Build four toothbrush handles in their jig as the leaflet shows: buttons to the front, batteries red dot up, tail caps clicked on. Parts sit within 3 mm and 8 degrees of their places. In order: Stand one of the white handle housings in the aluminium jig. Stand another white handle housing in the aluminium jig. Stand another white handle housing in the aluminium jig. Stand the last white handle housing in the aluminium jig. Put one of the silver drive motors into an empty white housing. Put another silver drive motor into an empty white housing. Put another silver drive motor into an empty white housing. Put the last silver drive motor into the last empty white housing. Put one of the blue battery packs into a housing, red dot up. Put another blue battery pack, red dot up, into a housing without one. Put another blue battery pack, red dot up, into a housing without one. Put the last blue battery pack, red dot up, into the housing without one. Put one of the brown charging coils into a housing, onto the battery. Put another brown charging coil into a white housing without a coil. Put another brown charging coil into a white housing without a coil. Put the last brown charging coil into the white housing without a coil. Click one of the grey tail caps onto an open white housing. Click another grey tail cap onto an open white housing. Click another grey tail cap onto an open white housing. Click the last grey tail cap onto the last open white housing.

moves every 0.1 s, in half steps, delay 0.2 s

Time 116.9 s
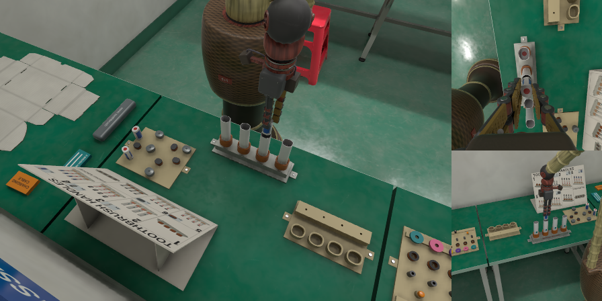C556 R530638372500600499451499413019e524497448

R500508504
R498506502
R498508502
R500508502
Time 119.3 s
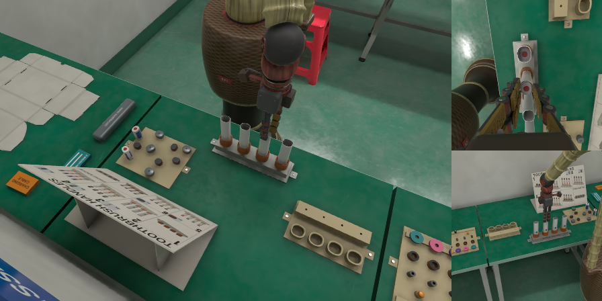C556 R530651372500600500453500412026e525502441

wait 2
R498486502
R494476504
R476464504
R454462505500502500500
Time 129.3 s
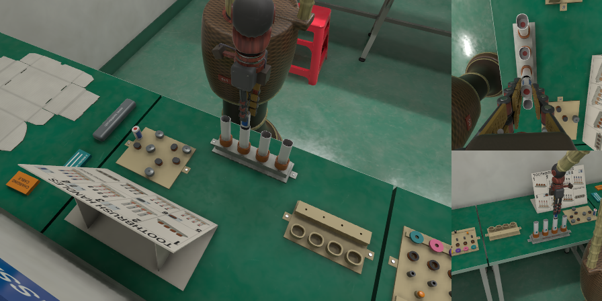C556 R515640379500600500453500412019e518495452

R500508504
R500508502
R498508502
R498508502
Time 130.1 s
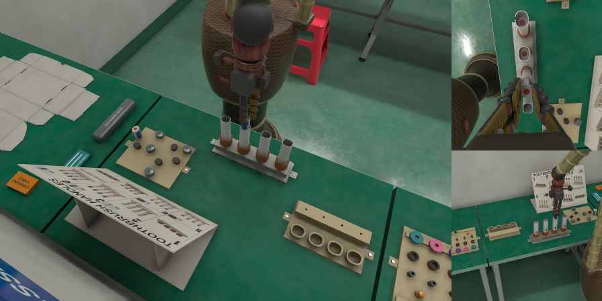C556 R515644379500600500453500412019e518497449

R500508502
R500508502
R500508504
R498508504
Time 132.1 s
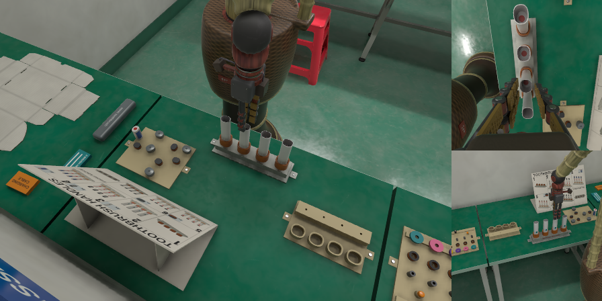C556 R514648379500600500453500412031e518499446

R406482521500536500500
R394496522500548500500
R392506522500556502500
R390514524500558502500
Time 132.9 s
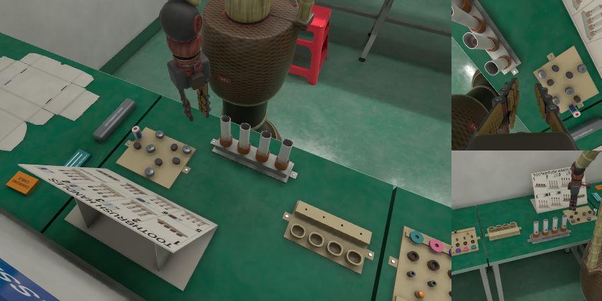C556 R477647386501600500412501453031e503498451

R390522522500558504500
R390524522500560504500
R392526524500560502500
R394532522500558502500
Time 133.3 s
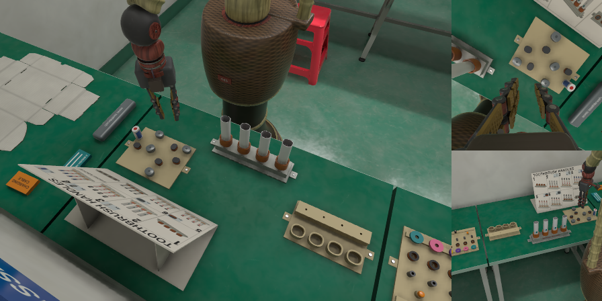C556 R455652391501600500400501493031e492502448

R396536522500556502500
R406544521500550504500
R420550519500540504500
R446554513500524502500
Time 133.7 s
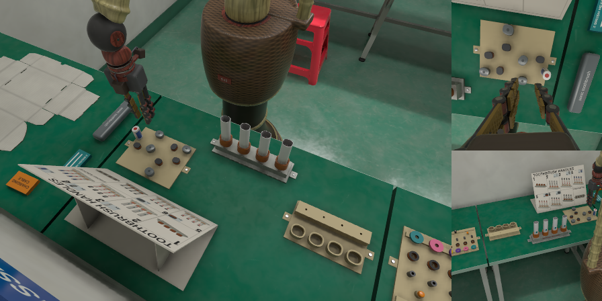C556 R433659395501600500405501532031e478509446

R468550508500512502500
R488538504
R498524502
R502508500
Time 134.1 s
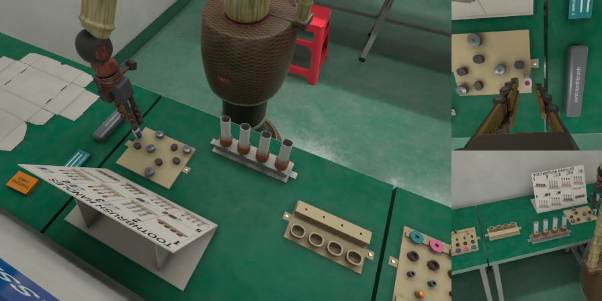C556 R422670397501600500412501547031e468517444

hold
hold
hold
hold
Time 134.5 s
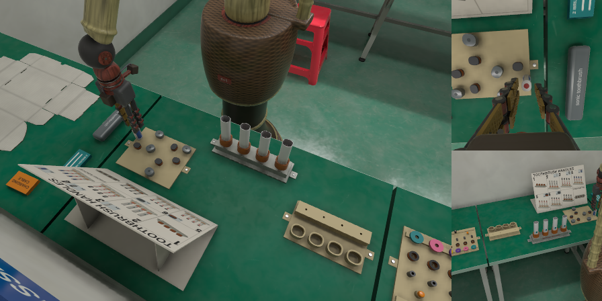C556 R422672397500600500412500547031e467520442

hold
R504498500
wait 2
R502496502
hold
R502498502
R500504502
R500512502
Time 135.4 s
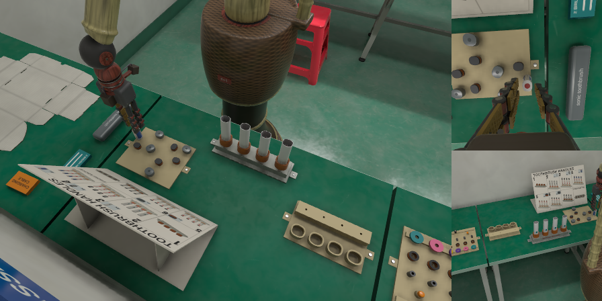C556 R423672397500600500412500547031e467520442

R500520502502500500500
R502526502
R502520502
R500512502
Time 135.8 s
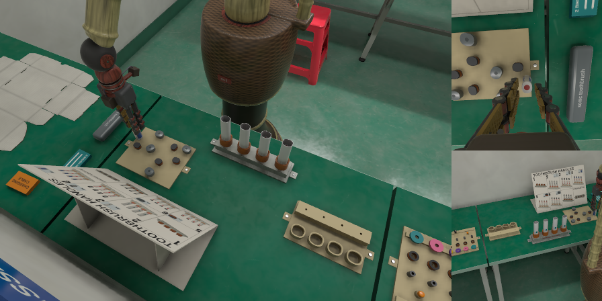C556 R422675397500600500412500547031e466521441

R500502502
hold
hold
R502496500500500500478
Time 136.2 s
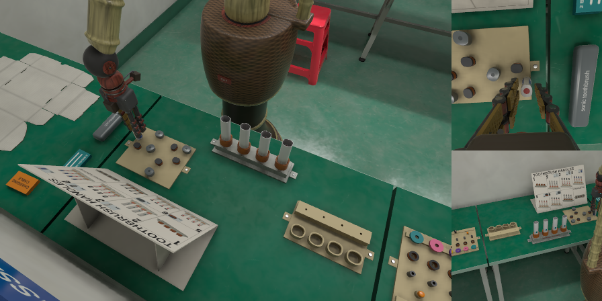C556 R422679397500600501412500547031e465524440

hold
hold
R500498502
hold
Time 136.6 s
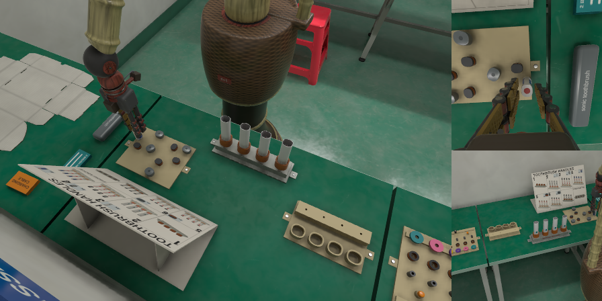C556 R423679397500600501412500547031e465524440

hold
R502496502
hold
hold
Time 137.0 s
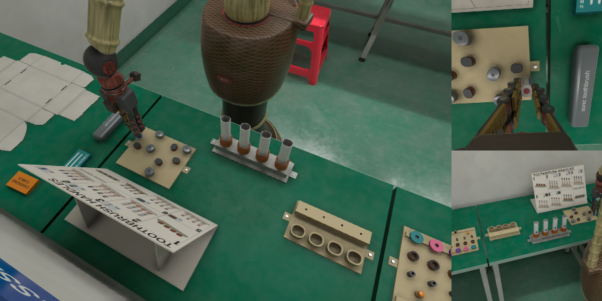C556 R422679397500600501412500547020e465524440

hold
hold
hold
R502486502
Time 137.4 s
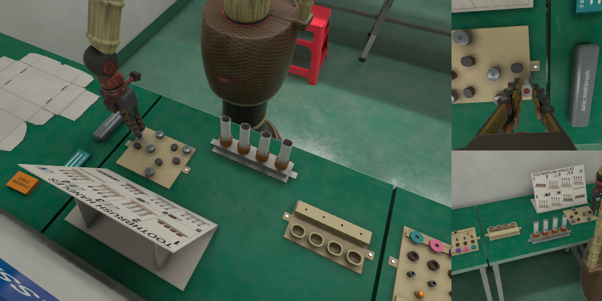C556 R422679397500600501412500547019e465524440

R504472500
R516452498498504500500
R534438498500512500500
R558426495500530500500
R578422491500548500500
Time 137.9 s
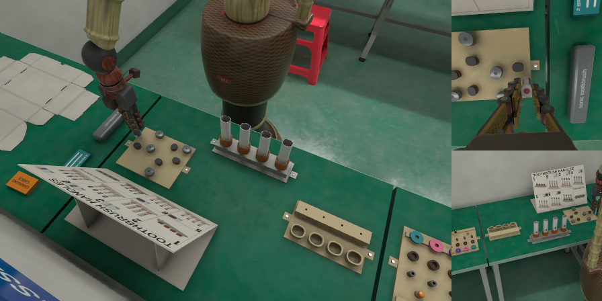C556 R423674397500600500412500548019e467520441

R592426487500558500500
R598430487500564498500
R602436487500566496500
R602438487500566496500
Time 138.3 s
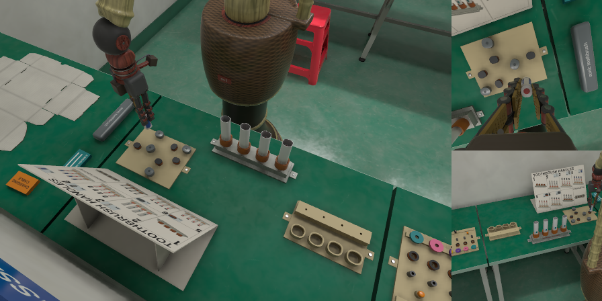C556 R438659395499600500429499571019e480509446

R604442488500566498500
R604442488500566498500
R606444490500566498500
R606446488500566496500
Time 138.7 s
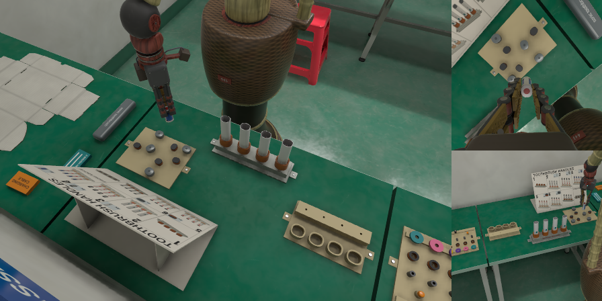C556 R459647392499600499469500595019e494499452

R606450488500566496500
R604454488498564496500
R598466489498552498500
R586482491500540498500
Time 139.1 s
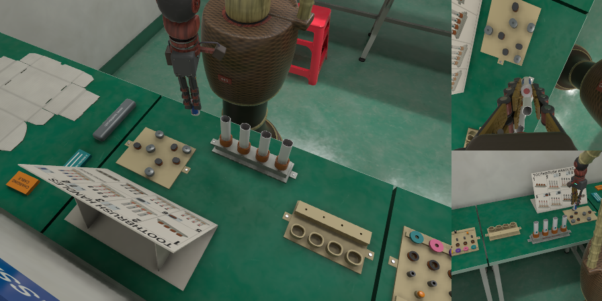C556 R481637389499600500515501599019e506493459

R564506493500524496500
R540524497500514496500
R518530500
R506522502
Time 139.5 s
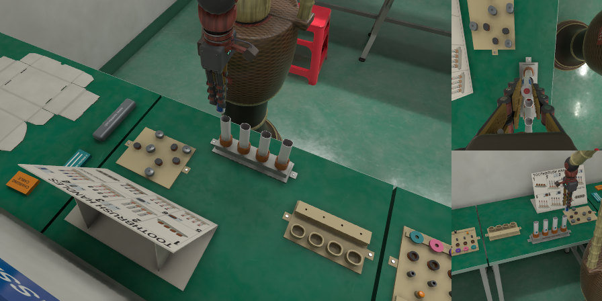C556 R498633387499600499543501590019e513491461

hold
R500500504
hold
R500498502
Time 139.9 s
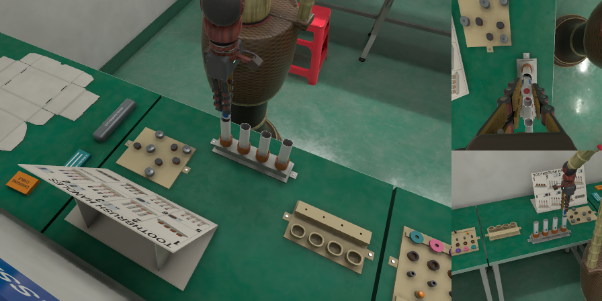C556 R501638387500600499545501589019e513493458

hold
hold
hold
R496496504
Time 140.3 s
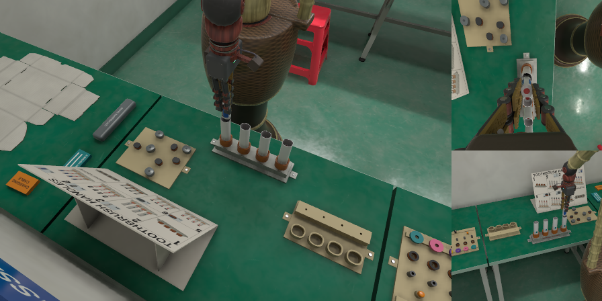C556 R501639386500600499545501589019e513493458

hold
hold
hold
hold
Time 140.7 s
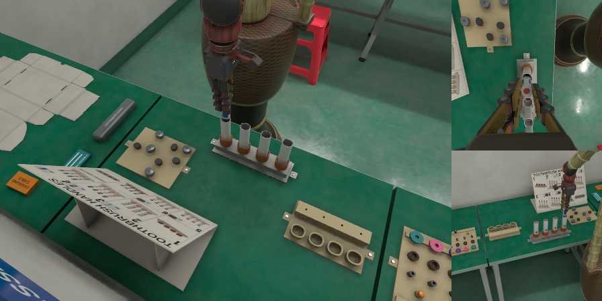C556 R501638387500600499545501589019e513493458

R500500504
R498502504
R498504504500502502500
R498504504
R500506504
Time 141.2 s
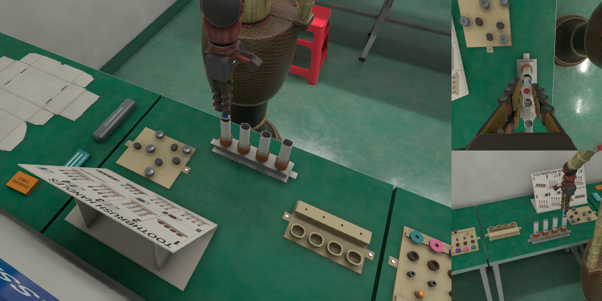C556 R500639387500600499545501589019e513493458

R500506504
R498506504
R498506502
R500508502
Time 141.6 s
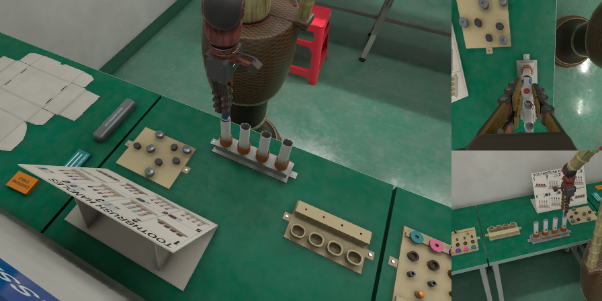C556 R500641387499600499546501589019e513494456

R500508502
R500510504
R498508504
R500508504
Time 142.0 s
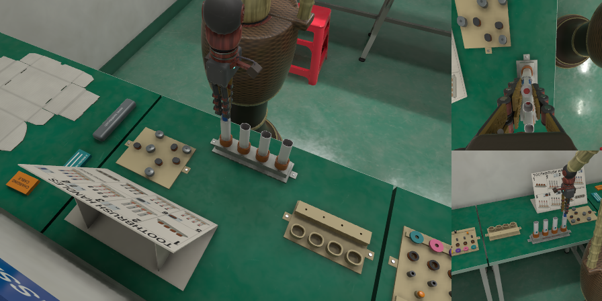C556 R500643387499600499546501589019e513495455

R500508502
R500508502
R498508502
R498508504
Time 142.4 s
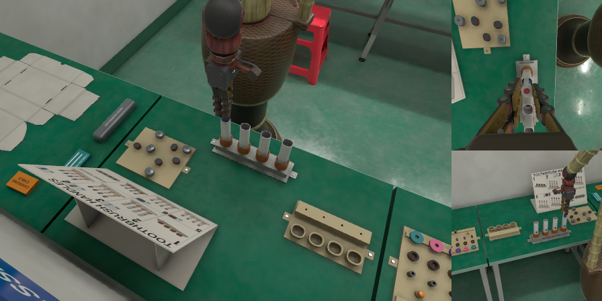C556 R500646387499600499546501589019e512496453

R500510504
R500508504
R500508502
R500508502
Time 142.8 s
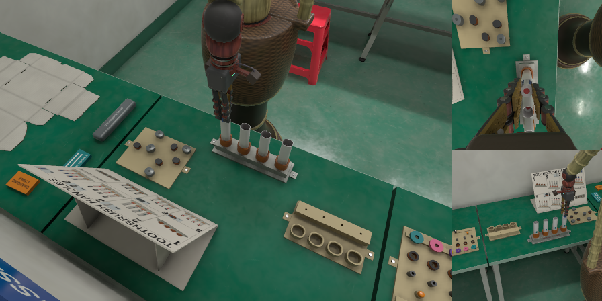C556 R500648387499600499546501589019e512497452

R500508504500500500511
R500504504
hold
hold
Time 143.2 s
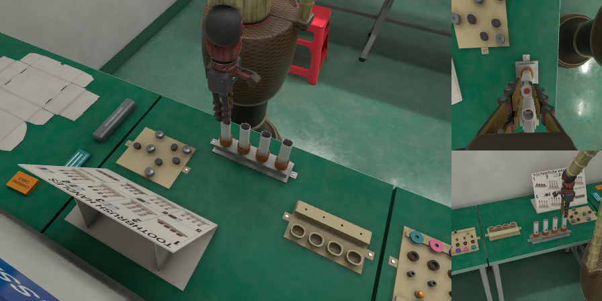C556 R500651387499600499546501589019e512498450

hold
hold
hold
hold
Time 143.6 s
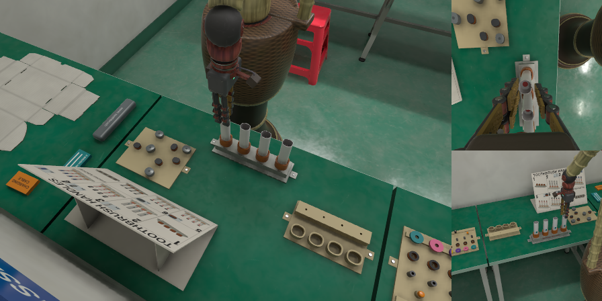C556 R500651387499600499546501589031e512498450

hold
hold
hold
R498488502
R496478502
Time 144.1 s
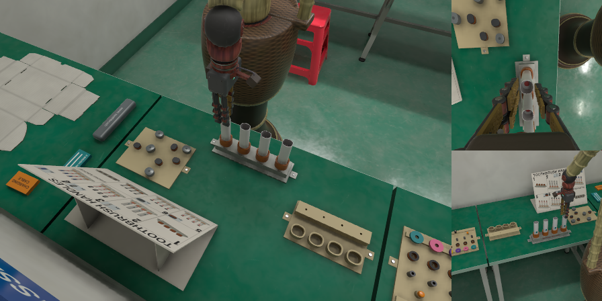C556 R500651387499600499546501589031e512498450

R488466498
R476462496
R454478485500498498500
R436500479500496500500
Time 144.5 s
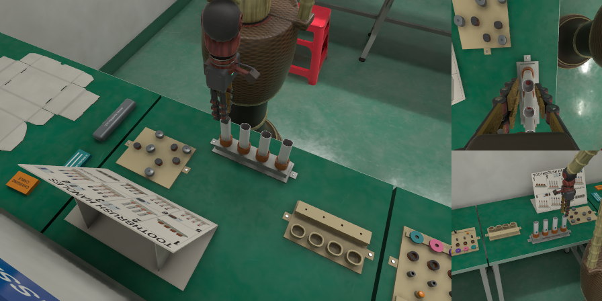C556 R499646386499600499546501589031e512497452

R420528473502494500500
R412544471500492500500
R412558471500492500500
R414562473500492502500
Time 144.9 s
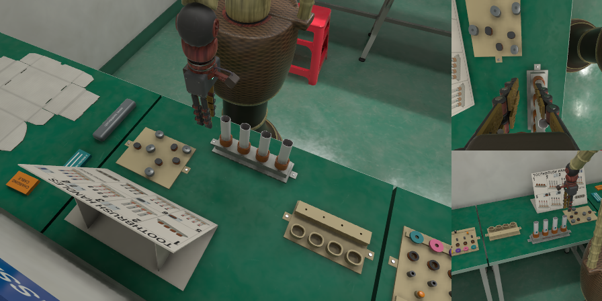C556 R485648381500600500543500590031e506499448

R418566475500492502500
R424570477498492502500
R434574479498492502500
R446576483498494502500
